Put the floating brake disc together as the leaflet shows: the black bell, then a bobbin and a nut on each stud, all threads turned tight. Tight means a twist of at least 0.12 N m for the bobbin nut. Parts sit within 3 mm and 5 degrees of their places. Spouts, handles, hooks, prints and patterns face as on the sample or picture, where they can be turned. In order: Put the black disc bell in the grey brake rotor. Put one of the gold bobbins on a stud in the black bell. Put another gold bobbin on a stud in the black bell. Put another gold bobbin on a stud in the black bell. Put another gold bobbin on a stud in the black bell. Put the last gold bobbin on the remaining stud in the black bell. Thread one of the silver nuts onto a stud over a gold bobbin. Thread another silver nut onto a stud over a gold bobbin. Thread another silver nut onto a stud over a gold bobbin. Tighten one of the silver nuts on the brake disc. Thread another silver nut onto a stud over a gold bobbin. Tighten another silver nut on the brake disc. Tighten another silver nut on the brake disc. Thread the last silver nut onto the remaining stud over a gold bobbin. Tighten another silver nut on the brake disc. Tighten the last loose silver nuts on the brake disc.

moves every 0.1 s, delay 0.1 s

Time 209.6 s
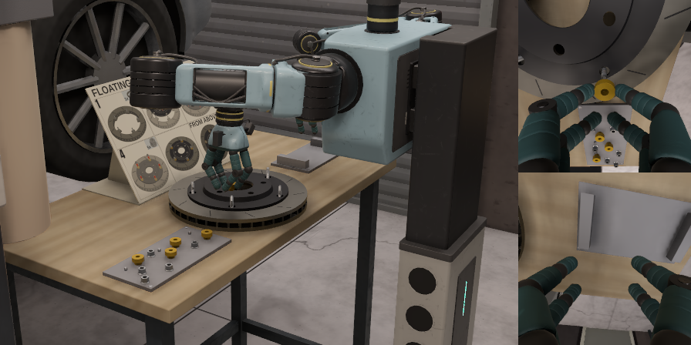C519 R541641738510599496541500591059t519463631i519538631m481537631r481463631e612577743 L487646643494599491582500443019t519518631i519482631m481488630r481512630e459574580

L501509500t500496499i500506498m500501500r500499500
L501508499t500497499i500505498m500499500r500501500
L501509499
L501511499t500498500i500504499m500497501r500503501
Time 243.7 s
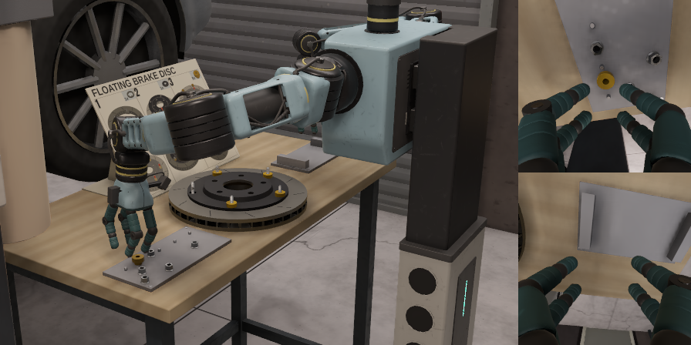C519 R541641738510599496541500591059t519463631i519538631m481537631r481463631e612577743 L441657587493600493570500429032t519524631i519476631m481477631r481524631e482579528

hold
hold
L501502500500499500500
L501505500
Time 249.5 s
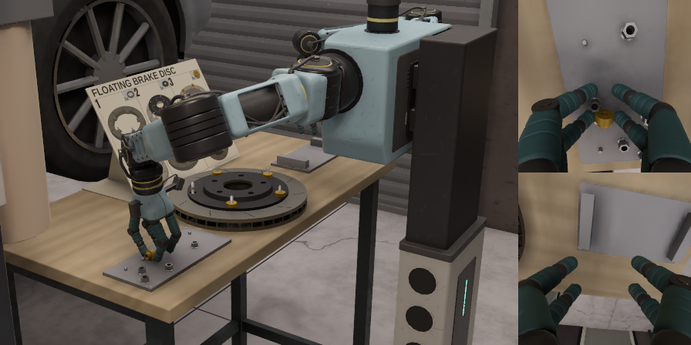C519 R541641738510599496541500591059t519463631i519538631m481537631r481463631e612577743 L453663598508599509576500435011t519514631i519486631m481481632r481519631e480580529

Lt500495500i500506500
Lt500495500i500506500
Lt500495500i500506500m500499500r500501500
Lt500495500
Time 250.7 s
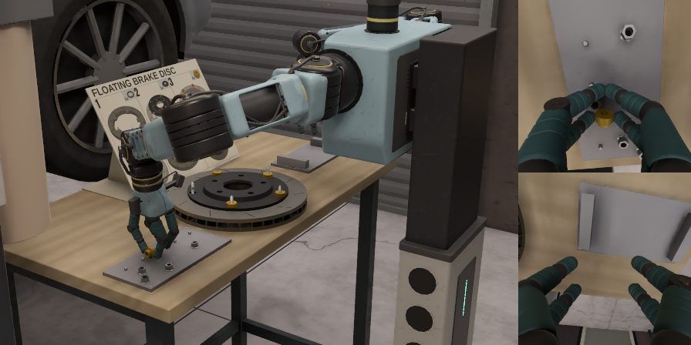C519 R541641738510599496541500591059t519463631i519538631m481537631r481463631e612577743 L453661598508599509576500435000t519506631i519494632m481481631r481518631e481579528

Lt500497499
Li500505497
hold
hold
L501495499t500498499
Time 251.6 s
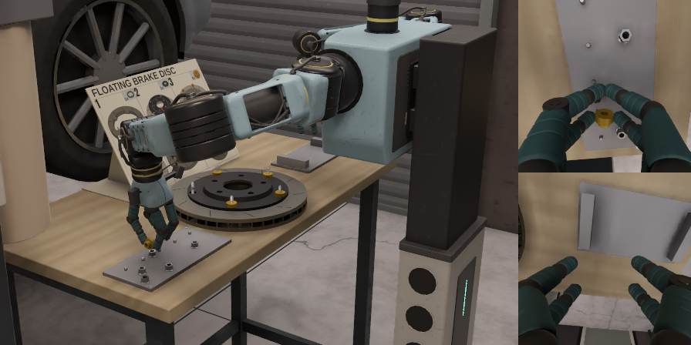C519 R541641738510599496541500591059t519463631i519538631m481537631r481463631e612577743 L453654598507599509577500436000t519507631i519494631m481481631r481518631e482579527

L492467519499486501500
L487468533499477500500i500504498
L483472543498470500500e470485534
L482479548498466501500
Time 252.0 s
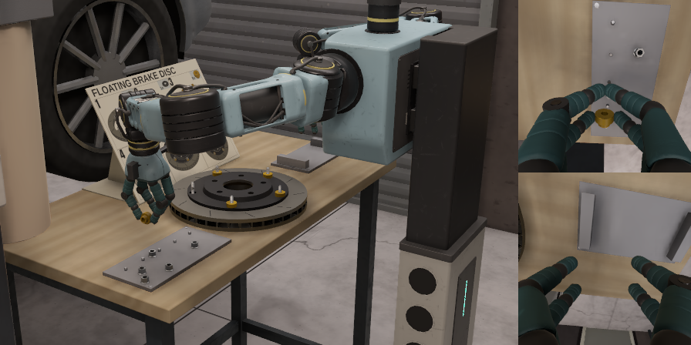C519 R541641738510599496541500591059t519463631i519538631m481537631r481463631e612577743 L449643608505600509590500457000t519507631i519494631m481481631r481518631e476576534

L483487547498467501500
L487493537499474501500
L492497525499482501500
L496499513500490501500
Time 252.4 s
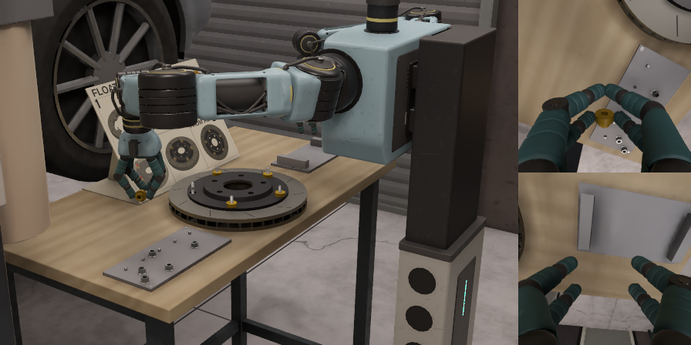C519 R541641738510599496541500591059t519463631i519538631m481537631r481463631e612577743 L444640623501600507599500489000t519507631i519494631m481481631r481518631e467572547

hold
hold
hold
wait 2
L501500500503501500500
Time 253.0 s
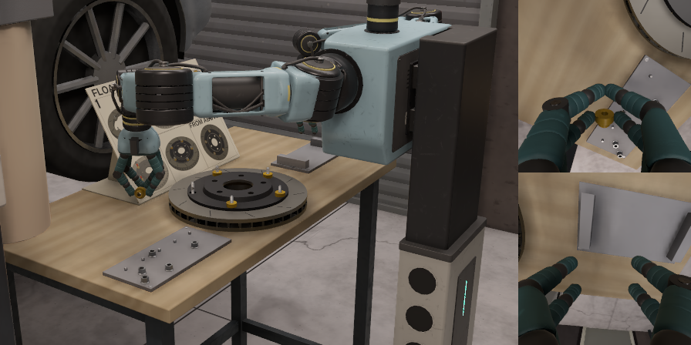C519 R541641738510599496541500591059t519463631i519538631m481537631r481463631e612577743 L443640624500600507600500493000t519507631i519494631m481481631r481518631e467572548

L500501501506502500500t500499499i500504498
L500502502512505499500
L500503504517507498500
L500504505521509497500t500498499
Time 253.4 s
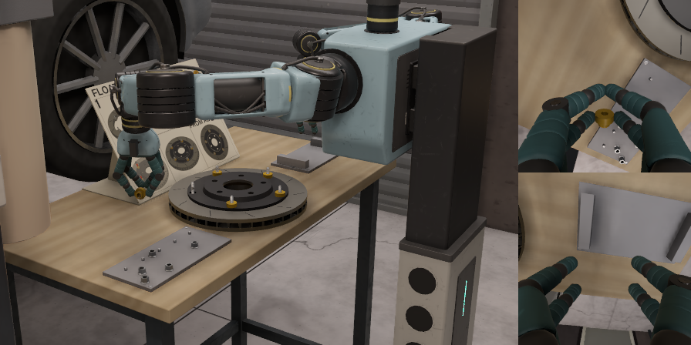C519 R541641738510599496541500591059t519463631i519538631m481537631r481463631e612577743 L443641625502599516599500489000t519507631i519494631m481481631r481518631e469574544

L500505505523510497500
L499506505523510496500
L499506505523510495500t500498499
L498507506524509494500
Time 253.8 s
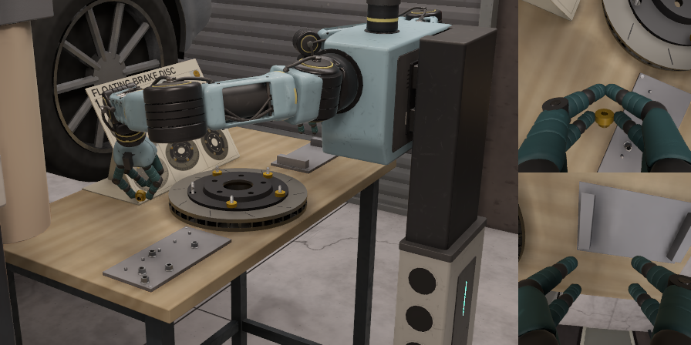C519 R541641738510599496541500591059t519463631i519538631m481537631r481463631e612577743 L443642628510590542597500477000t519507631i519494631m481481631r481518631e473577538

L498507505524509494500
L497508505523509493500
L497507505523510493500
L497508506522510492500
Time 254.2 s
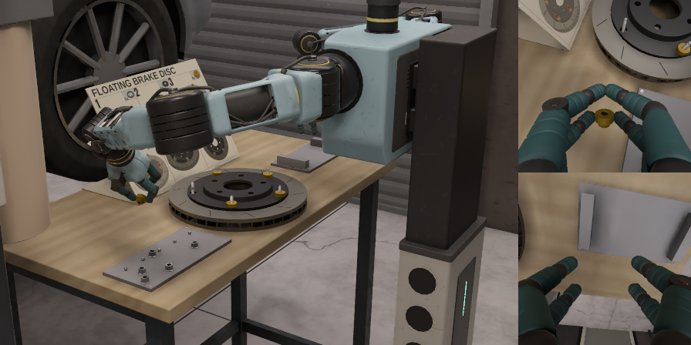C519 R541641738510599496541500591059t519463631i519538631m481537631r481463631e612577743 L442645630524573564594499466000t519507631i519494631m481481631r481518631e473581538

L497508506522510492500
L497509506522510491500
L497509507522509490500
L497508507522509490500i500503498e491534529
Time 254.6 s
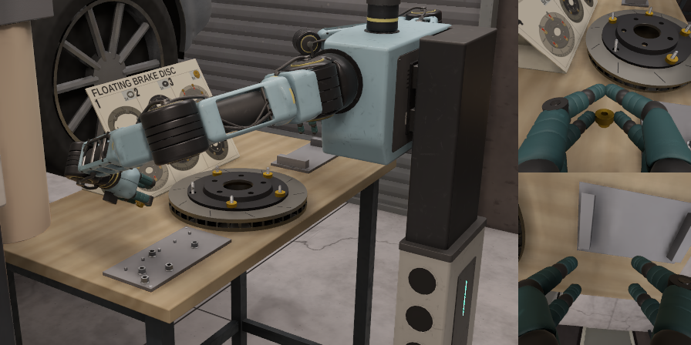C519 R541641738510599496541500591059t519463631i519538631m481537631r481463631e612577743 L441648633540551576589499454000t519507631i519494631m481481631r481518631e469588545

L497508506520508490500e494537531
L498507504515507492500e497533528
L499506503510504494500e498525523
L501510502505502497500e501520516
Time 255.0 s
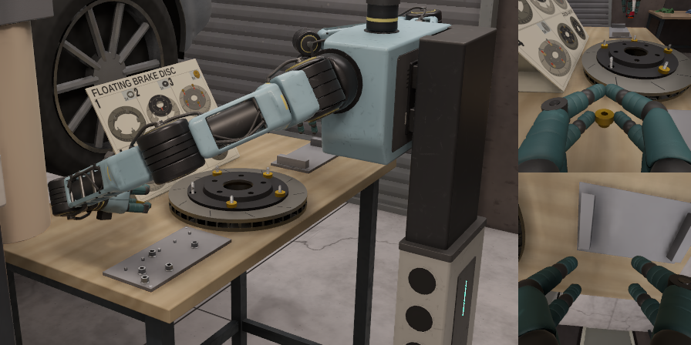C519 R541641738510599496541500591059t519463631i519538631m481537631r481463631e612577743 L440650635553528581584500445000t519507630i519494630m481481631r481518631e468600554

L501516501e502518514
L502519500e501516513
L501517499e502514511
L501511499
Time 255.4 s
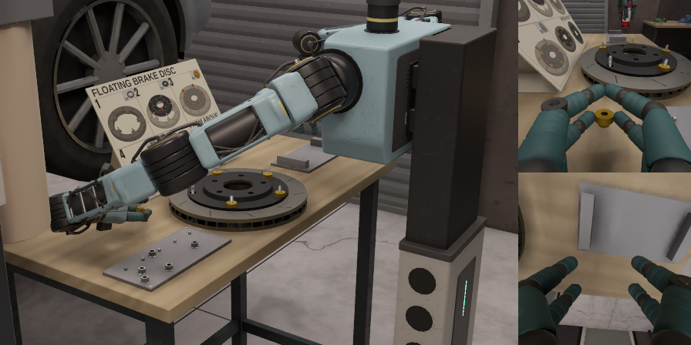C519 R541641738510599496541500591059t519463631i519538631m481537631r481463631e612577743 L440655636554524581583500444000t519507630i519494630m481481631r481518631e469605558

L501505500500500500500
hold
hold
hold
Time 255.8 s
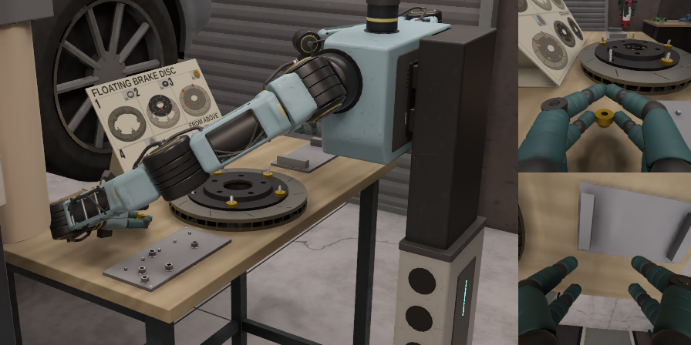C519 R541641738510599496541500591059t519463631i519538631m481537631r481463631e612577743 L440658636554524581583500444000t519507630i519494630m481481631r481518631e469607559

hold
hold
hold
hold
hold
hold
hold
hold
hold
hold
hold
hold
hold
Li500504499
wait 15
L501503499
L501507499
L501509500
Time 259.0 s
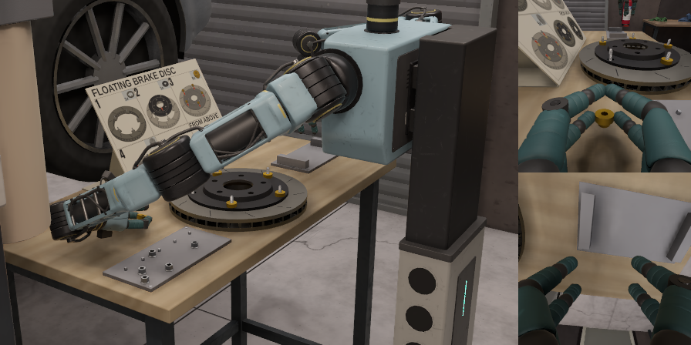C519 R541641738510599496541500591059t519463631i519538631m481537631r481463631e612577743 L440659636554524581583500444000t519507630i519494631m481481631r481518631e469607560

L501508500
L501505500e503508506
L501503500e503508504
hold
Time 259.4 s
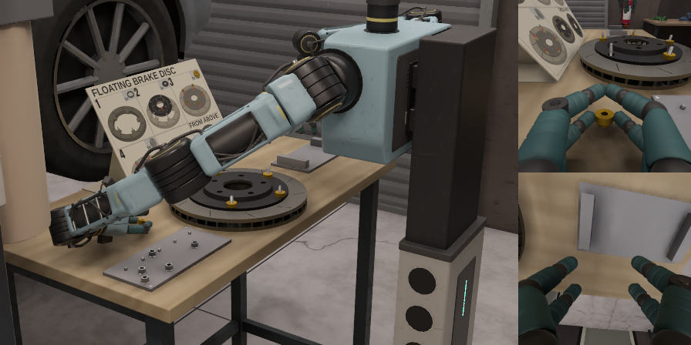C519 R541641738510599496541500591059t519463631i519538631m481537631r481463631e612577743 L440661636554524581583500444000t519507630i519494631m481481631r481518631e470610562

L501500499
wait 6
Li500503498
hold
Lt500500499i500502499m500503499r500497499
L501500499500499500500t500508500i500493500m500499499r500501499
Lt500517501i500482501m500495500r500505500
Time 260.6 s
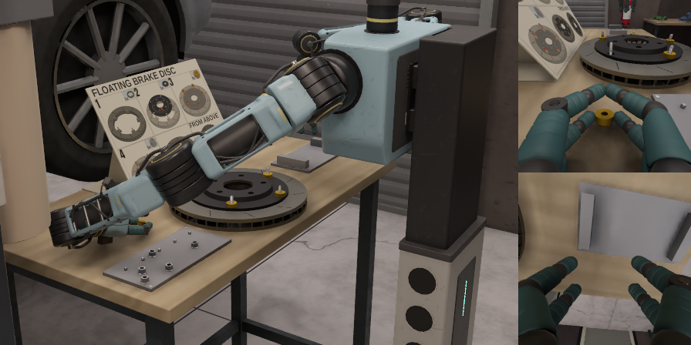C519 R541641738510599496541500591059t519463631i519538631m481537631r481463631e612577743 L440662636554524581583500445000t519509630i519493630m481481631r481519631e470610562

Lt500519501i500479501m500493500r500507500e503504500
hold
Lt500506500i500492500
L501499500
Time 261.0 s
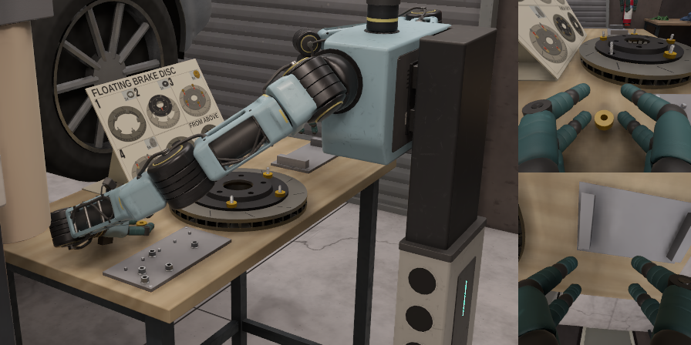C519 R541641738510599496541500591059t519463631i519538631m481537631r481463631e612577743 L440662636553524581584500445037t519527631i519474631m481475631r481525631e471611561

L501499500500501500500e502504504
L501497500t500499500e502505503
L501493500e502503499
L501488500499500501500i500501500e502499493
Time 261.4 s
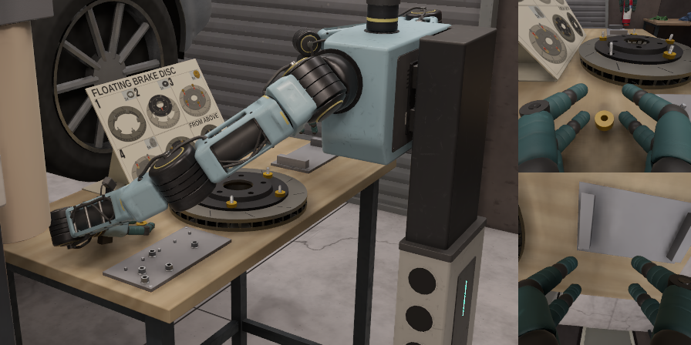C519 R541641738510599496541500591059t519463631i519538631m481537631r481463631e612577743 L440661636554524581583500444037t519526631i519474631m481474631r481525631e471612561

L501484499497500503500t500499500e501494487
L500481499493500505500
L499482500487501509500
L498485501483502512500
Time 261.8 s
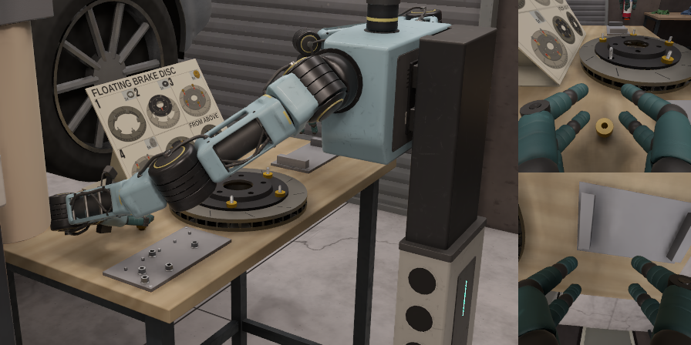C519 R541641738510599496541500591059t519463631i519538631m481537631r481463631e612577743 L440655636553534578583500444035t519526631i519474631m481474631r481525631e471608555

L498490502480504514500
L498495502479506515500
L497497502478507516500
L497499502478508517500
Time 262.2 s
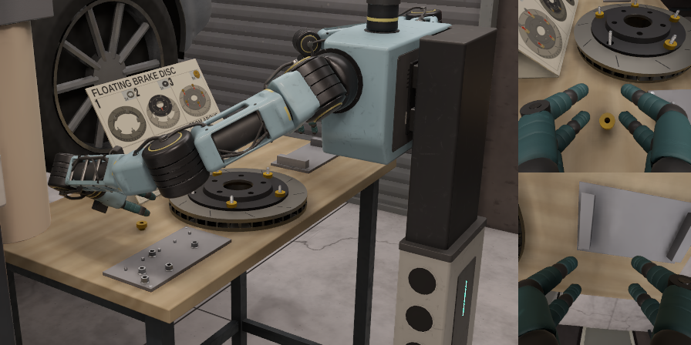C519 R541641738510599496541500591059t519463631i519538631m481537631r481463631e612577743 L439654636548561563579500439035t519525631i519474631m481474631r481525631e469601553

L498500502479510518500
L499500501480512518500
L499500501480513519500
L499500500481515520500
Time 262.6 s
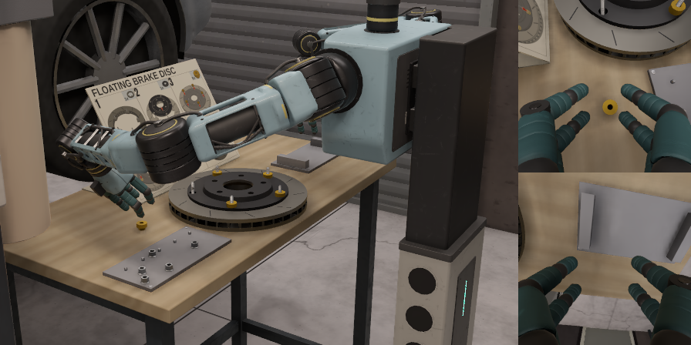C519 R541641738510599496541500591059t519463631i519538631m481537631r481463631e612577743 L438655636538584538570500428035t519525631i519474631m481474631r481525631e466597558

L499501499482516521500e492487514
L499502499483518522500
L500502498485520523500
L500503497486521523500
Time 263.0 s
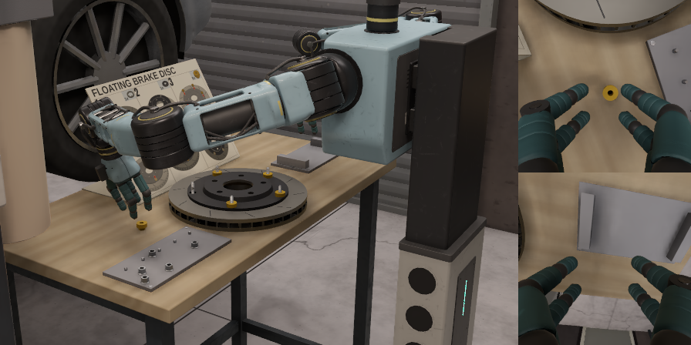C519 R541641738510599496541500591059t519463631i519538631m481537631r481463631e612577743 L436656636518598512552501415035t519525631i519474631m481474631r481525631e463593562

L500503496488522523500
L500502496491519520500
L500502497494515515500
L500501498497510510500
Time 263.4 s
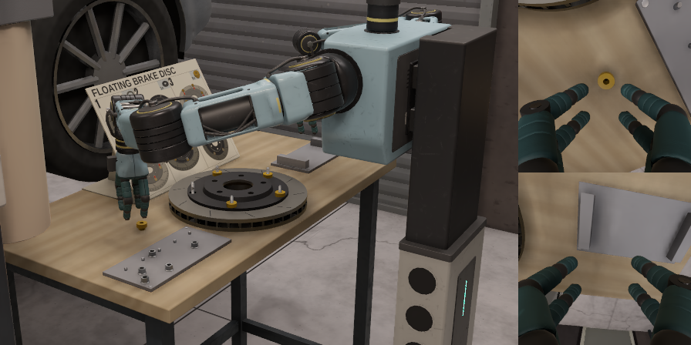C519 R541641738510599496541500591059t519463631i519538631m481537631r481463631e612577743 L436657634494600499530500405035t519525631i519474631m481474631r481525631e463591563

hold
hold
hold
L501509499
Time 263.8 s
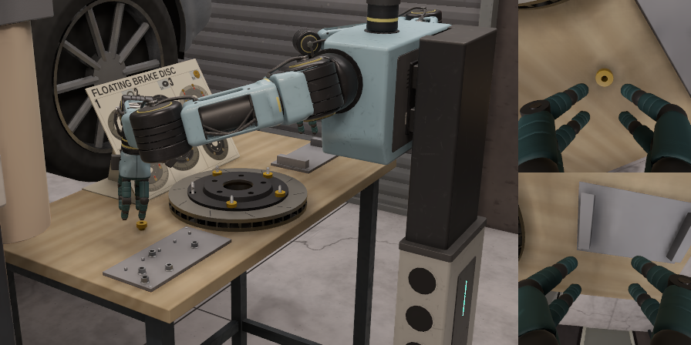C519 R541641738510599496541500591059t519463631i519538631m481537631r481463631e612577743 L435657634490599498526501403035t519525631i519474631m481474631r481525631e463591562

L501518499
L501521499499500500500
L501517499
L501510500
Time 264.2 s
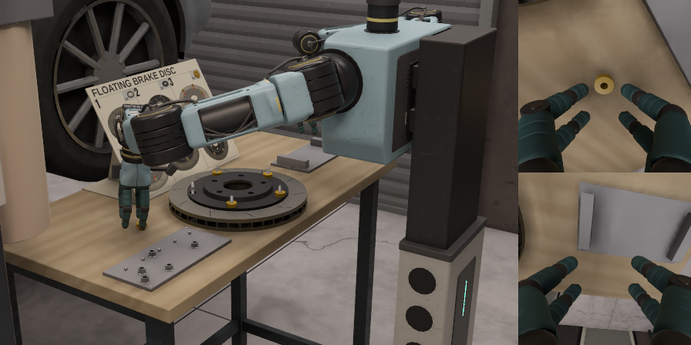C519 R541641738510599496541500591059t519463631i519538631m481537631r481463631e612577743 L435664634490599497526500403035t519525631i519474631m481474631r481525631e463594564

hold
L501501499
hold
hold
L501500499501499500500t500495500i500505500m500504500r500496500
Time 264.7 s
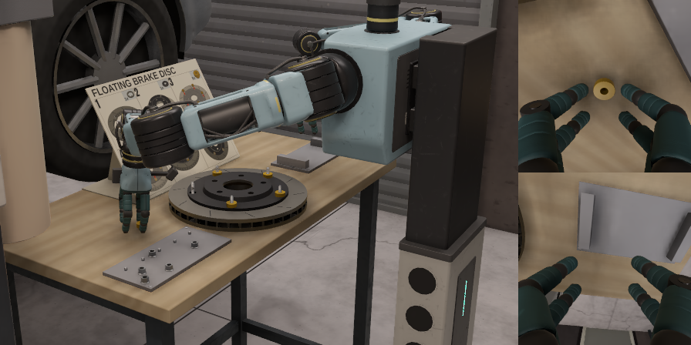C519 R541641738510599496541500591059t519463631i519538631m481537631r481463631e612577743 L435665634490599497526500403035t519525631i519474631m481474631r481525631e463594564

hold
Lt500495500i500505500m500504500r500496500
Lt500495500i500506500m500504500r500496500
Lm500504500r500496500
Lm500504500r500496500
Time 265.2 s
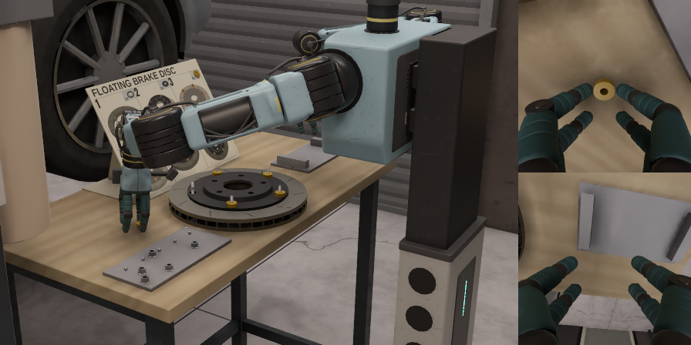C519 R541641738510599496541500591059t519463631i519538631m481537631r481463631e612577743 L436665634490599498527500404022t519519631i519481631m481480631r481520631e463594564

Lt500495498i500509497m500507498r500493498
L501498500500501500500t500485493i500523489m500520491r500480491
L501493500t500479490i500532483m500528485r500472485
L502486501t500483492i500527486m500519490r500480490
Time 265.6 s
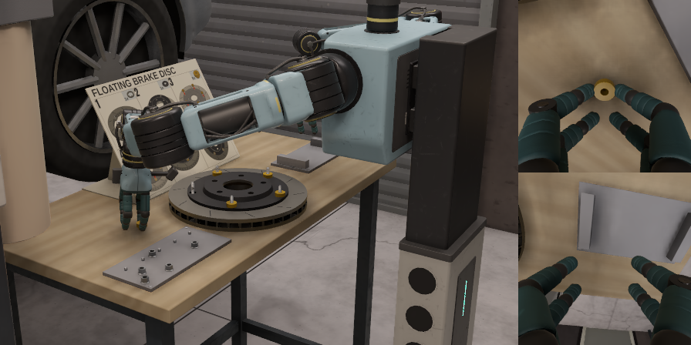C519 R541641738510599496541500591059t519463631i519538631m481537631r481463631e612577743 L436664634490599498526500403017t519516630i519483631m481494625r481506626e463594564

L507475508t500485494i500525489m500509496r500491496
L515464518t500487496i500522491m500506498r500494498
L527457534500499500500t500488496i500520492m500504499r500495499e493489525
L536458547t500489497i500519492m500503499r500497499e492489539
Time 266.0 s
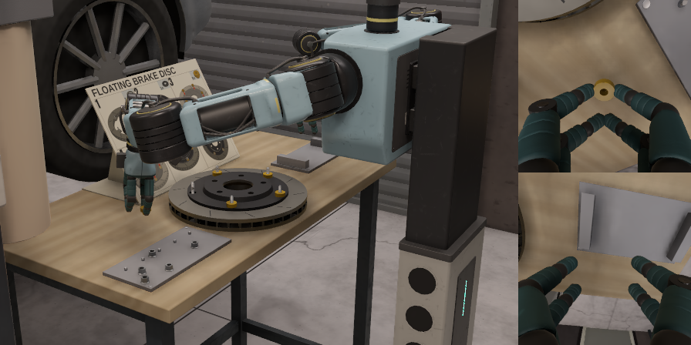C519 R541641738510599496541500591059t519463631i519538631m481537631r481463631e612577743 L440653640490599498526501403017t519516630i519483631m481494626r481506626e462591567

L542468555499498500500t500491497i500516494m500501500r500499500e494493550
L543480557t500493498i500513496m500498501r500502501e498497554
L538490549500499500500t500495499i500510497m500496502r500504502
L530496538t500496499i500508497m500494502r500506502
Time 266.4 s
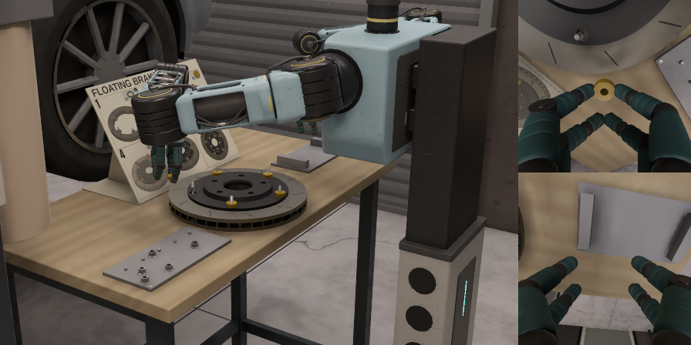C519 R541641738510599496541500591059t519463631i519538631m481537631r481463631e612577743 L455644660490599496528499404018t519517631i519482631m481492627r481508627e461589585

L519500522t500497499i500507498m500494502r500507502
L510502510t500497499i500505498m500494502r500506502
Li500505499m500495502r500505502
Lt500494498i500508497m500501500r500499500
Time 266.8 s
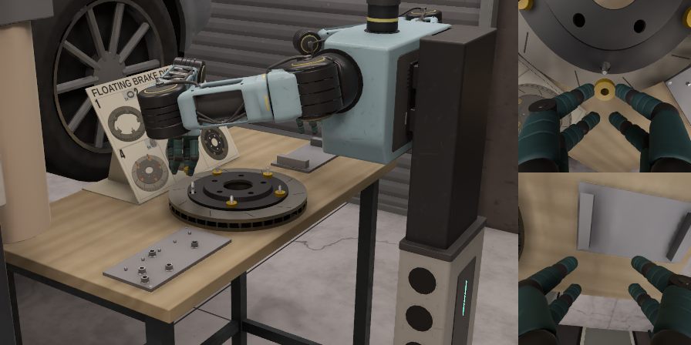C519 R541641738510599496541500591059t519463631i519538631m481537631r481463631e612577743 L460645666490599497528500404019t519518631i519482631m481486630r481514630e462590591

Lt500492498i500512496m500506498r500494498
Li500513495
hold
Lt500494498i500511497m500501500r500499500
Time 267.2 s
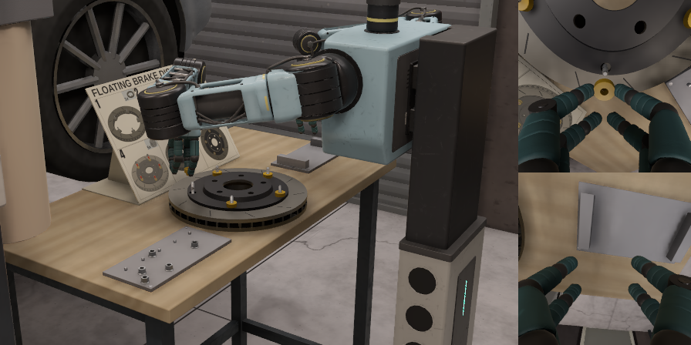C519 R541641738510599496541500591059t519463631i519538631m481537631r481463631e612577743 L460645666490599497528500404018t519517631i519482631m481490628r481509628e462590591

Lt500495499i500508498m500497501r500503501
L500500498t500496499i500506499m500495502r500505502
L500500497t500497499i500506498m500494502r500506502
Lt500498499i500505498
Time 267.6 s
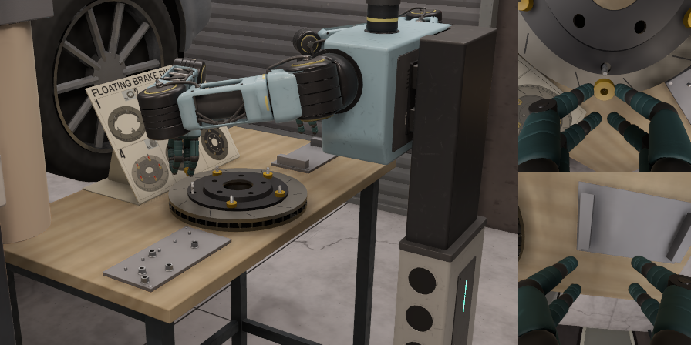C519 R541641738510599496541500591059t519463631i519538631m481537631r481463631e612577743 L460645666490599497528500404019t519517631i519482632m481487629r481513629e462590591

Lm500496501r500504501
Li500504499m500497501
Lt500496499i500506499m500499500r500501500
Lt500493498i500510497m500505498r500495498
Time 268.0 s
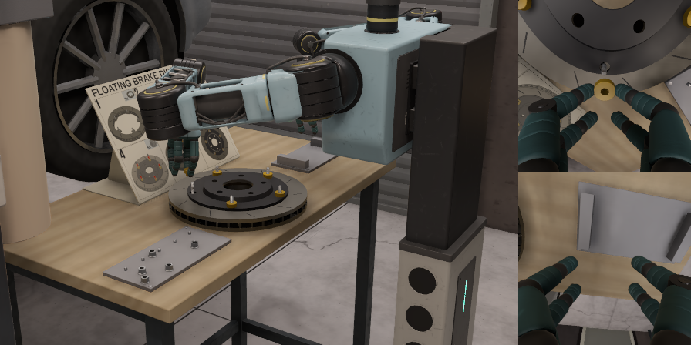C519 R541641738510599496541500591059t519463631i519538631m481537631r481463631e612577743 L460645666490599497528500404020t519518631i519482631m481484630r481516630e462590591

L502501500t500492498i500512496m500507498r500493498
L505505501
L506508501t500494498i500510496m500502499r500498499
L505508500t500496499i500508498m500498501r500502501
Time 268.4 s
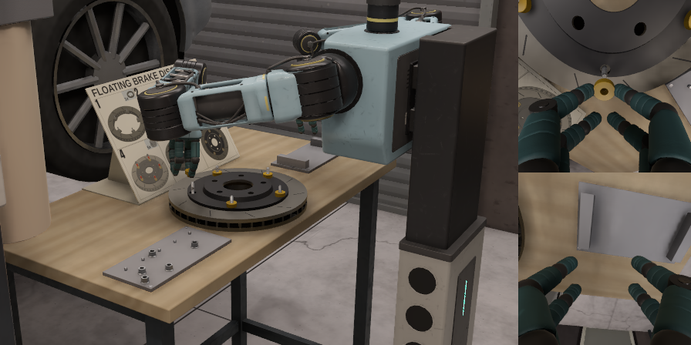C519 R541641738510599496541500591059t519463631i519538631m481537631r481463631e612577743 L461647666490599497528500404018t519517631i519482631m481490629r481510629e462591591

L502508499t500497499i500507498m500496501r500504501
L501508498i500506498m500495501r500505501
L500509498t500498499i500505498m500496501r500504501
L500511498m500496501r500503501
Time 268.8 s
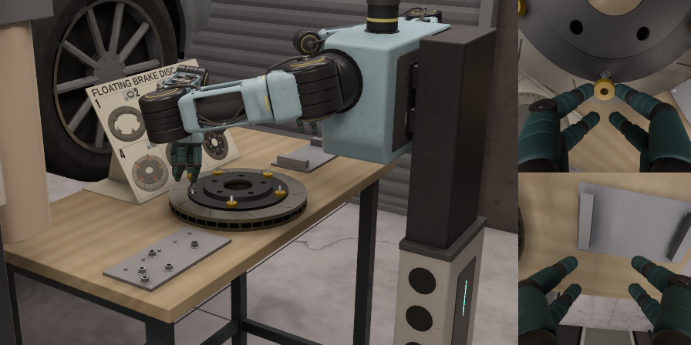C519 R541641738510599496541500591059t519463631i519538631m481537631r481463631e612577743 L461650666490599497528500404019t519517631i519482631m481485630r481514630e462592591

L500512499m500498501
L501513499t500494498i500509497m500503499r500497499
L501512498t500491497i500513495m500508497r500492497
L501510498i500514495m500509497r500491497
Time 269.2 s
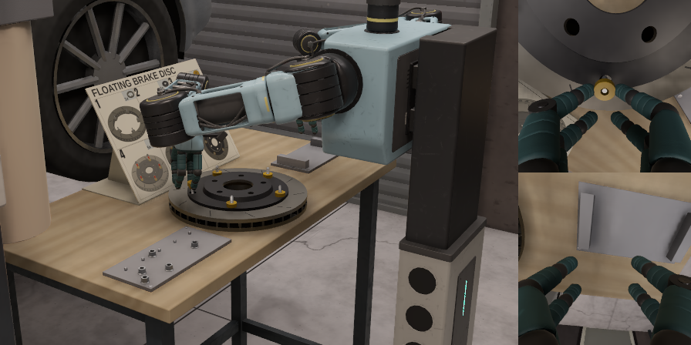C519 R541641738510599496541500591059t519463631i519538631m481537631r481463631e612577743 L462654666490599497528500404019t519517631i519482631m481486629r481513629e463594591

L500507499r500494498
L500505499t500493498i500512496m500502500r500498500
L500503499t500494498i500510497m500498501r500503501
Lt500496499i500508498m500495502r500505502
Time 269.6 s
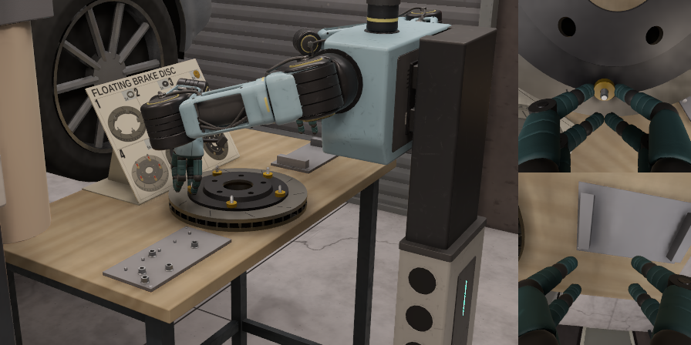C519 R541641738510599496541500591059t519463631i519538631m481537631r481463631e612577743 L461657666490599497528500404018t519517631i519482631m481491628r481508628e463595591

Lt500499500i500503500m500491503r500510503
Li500502500m500491503
hold
Lt500497499i500504499m500498500r500501500
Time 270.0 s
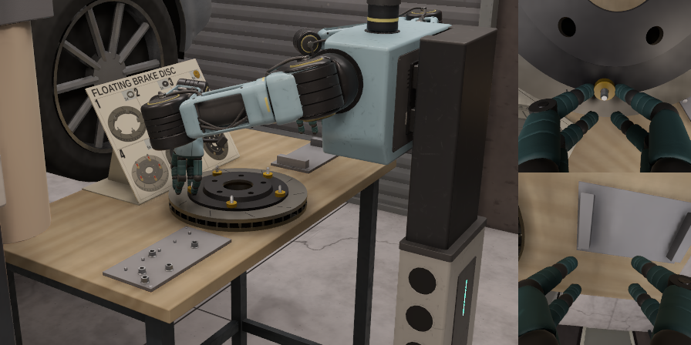C519 R542641738510599496541500591059t519463631i519538631m481537631r481463631e612577743 L461656666490599497528500404019t519518631i519482631m481483631r481517631e463595591

Lt500495499i500507498m500503499r500497499
Lt500498499i500504499m500502499r500498499
L501499498500499500500t500501500i500499500m500500501r500501500
Lt500502500i500498500m500496501r500504501
Lt500504500i500495500m500494501r500506501
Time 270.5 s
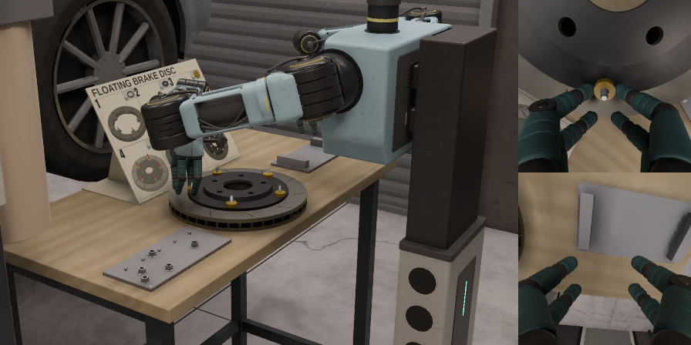C519 R541641738510599496541500591059t519463631i519538631m481537631r481463631e612577743 L462656666490599497528500404022t519519631i519481631m481483631r481517630e463595591

L500496499t500505500i500495500m500494500r500506501
L500492499r500504500
L501483495r500503500
L501474489
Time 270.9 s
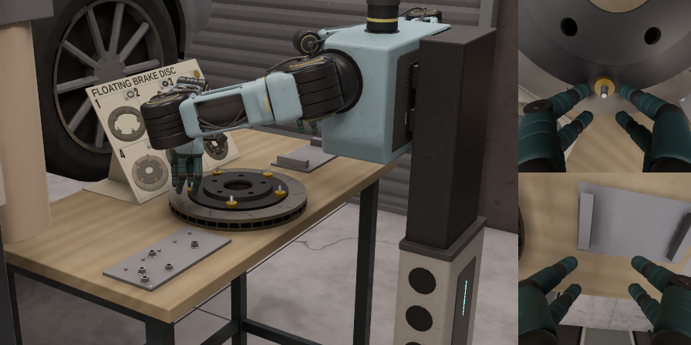C519 R541641738510599496541500591059t519463631i519538631m481537631r481463631e612577743 L462654666490599497529500404031t519524631i519476631m481478631r481522631e463594591

L502472475500499500500m500499500e494487478
L504476459500497500500e494487463
L506484444500496500500
L507492433500495500500
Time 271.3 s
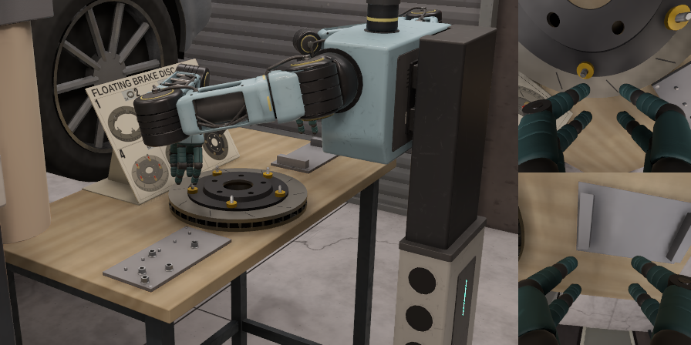C519 R541641738510599496541500591059t519463631i519538631m481537631r481463631e612577743 L463645654489599498531501405031t519524631i519476631m481477631r481523631e461590579

L508498428499494499500
L508501426499494499500
L508507426499494499500
L508515428499494499500
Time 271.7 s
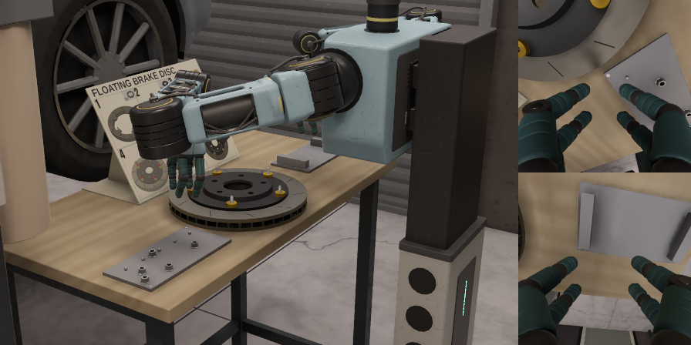C519 R541641738510599496541500591059t519463631i519538631m481537631r481463631e612577743 L465645628490599497537501407031t519524631i519476631m481477631r481523631e465588553

L508524436499495499500
L507532448499496499500
L505532464499497500500
L503526480
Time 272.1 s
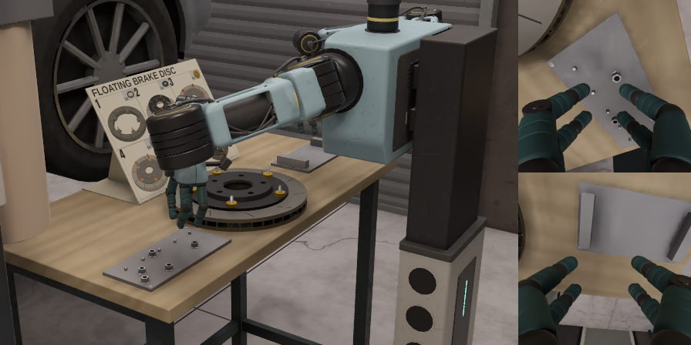C519 R541641738510599496541500591059t519463631i519538631m481537631r481463631e612577743 L467655609490599496542501409031t519524631i519476631m481477631r481523631e475586536

L502516491
hold
hold
hold
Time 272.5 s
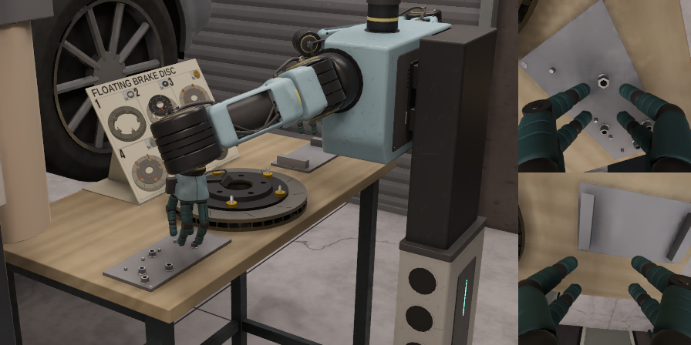C519 R541641738510599496541500591059t519463631i519538631m481537631r481463631e612577743 L467659607490599496543500410031t519524631i519476631m481477631r481523631e476586535

hold
hold
L500500501
hold
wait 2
